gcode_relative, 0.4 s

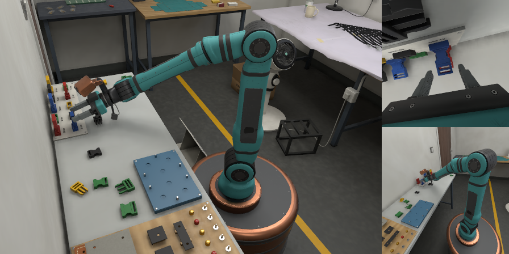R 551 -501 925, 87 -40 -30, 42 91 0, 62. Base. Camera 1007 482 1632, -61 -51 -60, -66 75 4

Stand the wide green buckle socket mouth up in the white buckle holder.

G91 G1 X-1.1 Y34.3 Z50.4 A2.9 B5.4 C0.2 S61.5
